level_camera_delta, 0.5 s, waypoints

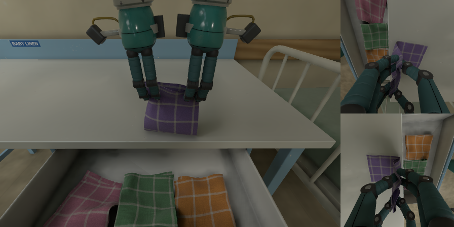R 46 142 281, -8 100 2, -1 2 -100, 0, tips 0 -6 143, 12 7 145, -12 7 146. L -40 145 292, 10 99 3, 0 -3 100, 0, tips 0 9 146, 12 -4 147, -12 -4 148. Base. Head 0 34. Camera 1058, 0 56 83, 100 0 0

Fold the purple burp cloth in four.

R505513542497507500500t500507497i500494498m500494498 L505513543497507500501t500486494i500510496m500512494 B500500500
